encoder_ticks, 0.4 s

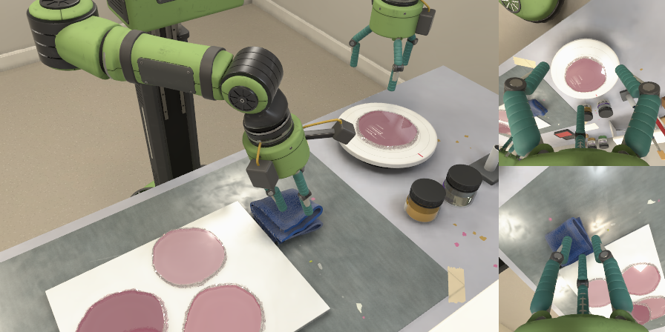R joints 90 23 -92 62 -81 72 -55, 626 -90 930, 14 27 -95, 99 1 15, 36. L joints 86 46 -75 99 90 -103 52, 488 216 982, 0 0 -100, 0 100 0, 102. Torso joints 697. Camera 997 -416 1451, -62 40 -68, 54 84 0
3077,2309,998,2750,1124,2869,1428,36,3031,2575,1199,3172,3066,876,2640,102,697

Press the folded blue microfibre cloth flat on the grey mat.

3153,2424,990,3021,1121,2942,1596,42,3031,2575,1199,3172,3066,876,2641,102,697
